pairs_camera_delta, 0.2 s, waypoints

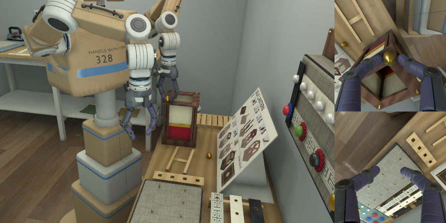R -82 65 819, -4 90 44, 83 -21 51, 36, tips 0 -26 146, 0 26 146. L 2 -60 1146, -3 90 43, -77 -30 57, 24, tips 0 21 146, 0 -20 146. Base. Camera 668, 3 -90 -43

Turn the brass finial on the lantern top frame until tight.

R: position x=+0 y=+0 z=+0 rotation rx=+0.0 ry=+0.0 rz=+0.1 grip=+1 thumb thumb_x=+0 thumb_y=-1 thumb_z=+0 index index_x=+0 index_y=+0 index_z=+0 | L: position x=-1 y=-1 z=+0 rotation rx=+0.8 ry=-20.7 rz=-10.0 grip=+4 thumb thumb_x=+0 thumb_y=+2 thumb_z=+0 index index_x=+0 index_y=-2 index_z=+0
